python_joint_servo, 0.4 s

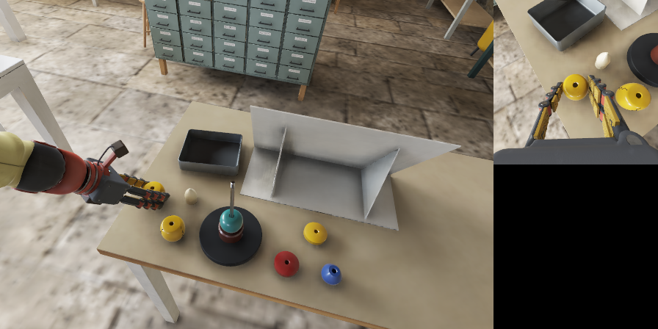R joints 15 9 77 61 -89 16 -68, 655 -251 33, 42 -41 -81, -69 -72 0, 54. Torso joints 257. Camera 255 -461 604, 67 -4 -74, 1 -100 6
arm.servo_j([0.268, 0.155, 1.345, 1.063, -1.548, 0.285, -1.184])
arm.gripper.move(0.054)
torso.move(0.257)

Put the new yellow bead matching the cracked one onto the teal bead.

arm.servo_j([0.289, 0.107, 1.218, 1.214, -1.464, 0.288, -1.268])
arm.gripper.move(0.045)
